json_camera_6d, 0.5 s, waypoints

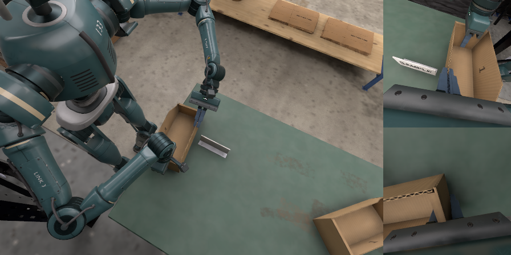R -100 143 778, -4 44 90, -36 83 -42, 17. L 22 -14 794, -31 92 25, -93 -35 12, 2. Base. Camera 795, 6 -44 -89
{"right": {"position": [-0.100, 0.143, 0.778], "rotation": [0.931, 0.343, -0.125, -0.362, 0.831, -0.422], "gripper": 0.017}, "left": {"position": [0.022, -0.014, 0.794], "rotation": [-0.198, 0.191, -0.961, -0.930, -0.346, 0.123], "gripper": 0.002}, "base": [0.000, 0.000, 0.000]}

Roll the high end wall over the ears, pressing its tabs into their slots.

{"right": {"position": [-0.098, 0.128, 0.749], "rotation": [0.930, 0.348, -0.117, -0.364, 0.830, -0.423], "gripper": 0.030}, "left": {"position": [0.022, -0.011, 0.799], "rotation": [-0.196, 0.198, -0.960, -0.930, -0.349, 0.118], "gripper": 0.000}, "base": [0.000, 0.000, 0.000]}
